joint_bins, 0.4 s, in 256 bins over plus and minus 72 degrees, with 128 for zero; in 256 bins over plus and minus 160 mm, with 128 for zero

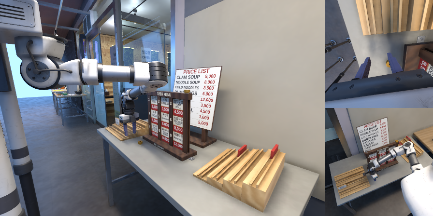R joints 25 90 -110 114 -98 72 -7, 614 218 67, 0 0 -100, 99 12 0, 48. Torso joints 658. Base. Camera 231 -630 391, 59 79 -18, 80 -60 -1

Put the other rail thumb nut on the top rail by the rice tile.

134 133 125 127 132 123 55 112 128 128 128 128
